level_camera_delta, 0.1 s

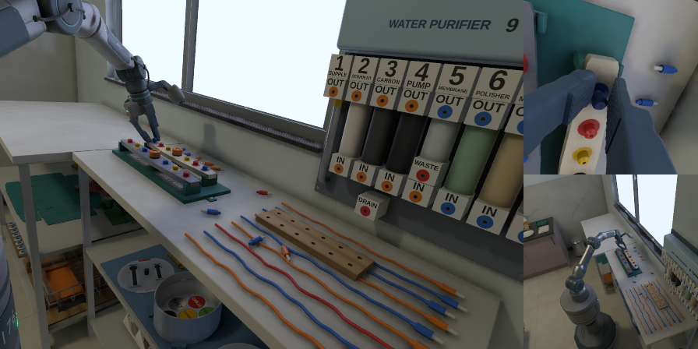R -356 289 1082, 26 93 24, 68 -36 64, 17. Base. Camera 1197, 5 33 94, 99 -15 0

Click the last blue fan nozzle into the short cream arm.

R500492500500500500511 B500500500
